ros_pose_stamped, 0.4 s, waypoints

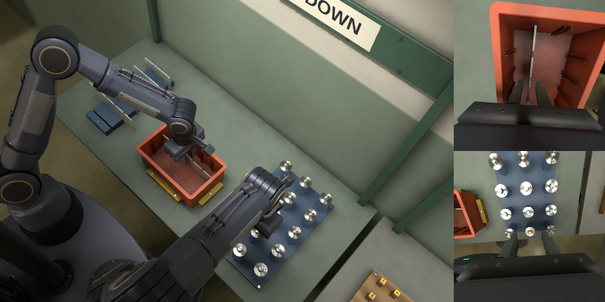R 378 -294 181, 0 0 -100, 0 -100 0, 50. L 439 9 56, 1 0 -100, -100 0 -1, 26. Base. Camera 79 -458 1138, 37 32 -87, 69 -72 3
right_pose: {position: {x: 0.3779, y: -0.2935, z: 0.1807}, orientation: {x: -1.000, y: 0.000, z: -0.001, w: 0.001}}
right_gripper: {position: 0.0501}
left_pose: {position: {x: 0.4393, y: 0.0086, z: 0.0563}, orientation: {x: -0.705, y: 0.709, z: -0.002, w: 0.002}}
left_gripper: {position: 0.0261}
base: {forward: 0.0000, left: 0.0000, turn_left: 0.000}

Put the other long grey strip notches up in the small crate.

right_pose: {position: {x: 0.3778, y: -0.2935, z: 0.1808}, orientation: {x: -1.000, y: 0.000, z: -0.001, w: 0.001}}
left_pose: {position: {x: 0.4356, y: 0.0456, z: 0.1162}, orientation: {x: -0.705, y: 0.709, z: -0.002, w: 0.002}}
base: {forward: 0.0000, left: 0.0001, turn_left: 0.000}
